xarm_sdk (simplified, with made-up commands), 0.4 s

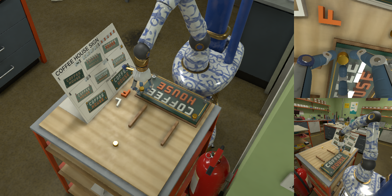R 415 -131 68, -1 -1 -100, -95 32 1, 31, tips 0 -24 147, 20 12 147, -21 12 146. Base. Camera 1220 398 1209, -53 -33 -79, -54 84 1
arm.set_servo_cartesian([414.6, -130.8, 67.6, 179.7, -0.5, -108.8])
arm.set_gripper_position(188)
arm.move_thumb(0.0, -23.6, 146.6)
arm.move_index(20.4, 12.0, 146.9)
arm.move_middle(-20.8, 11.8, 146.4)
base.move(0.0, 0.0, 0.0)

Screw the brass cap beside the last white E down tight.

arm.set_servo_cartesian([415.1, -131.6, 68.4, 179.7, -0.5, -111.3])
arm.set_gripper_position(120)
arm.move_thumb(0.0, -17.1, 146.6)
arm.move_index(14.3, 8.4, 147.0)
arm.move_middle(-16.8, 9.8, 146.4)
base.move(0.0, 0.2, 0.0)
